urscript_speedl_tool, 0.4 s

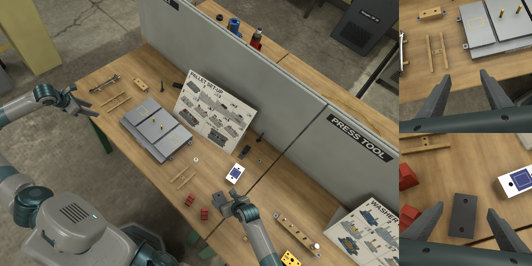R 238 1190 325, -20 86 46, 92 0 40, 90. L -426 1056 713, 41 85 34, 65 0 -76, 60. Base. Camera 1239, 9 86 50, 99 -10 0

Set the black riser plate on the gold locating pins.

speedl(in_tool([-0.020, -0.002, 0.033, 0.00, 0.00, 0.00]), a=5) # right
rq_move(107) # right
speedl(in_tool([0.000, 0.000, 0.000, 0.00, 0.00, 0.00]), a=5) # left
rq_move(136) # left
set_base([0.000, 0.000, 0.000])
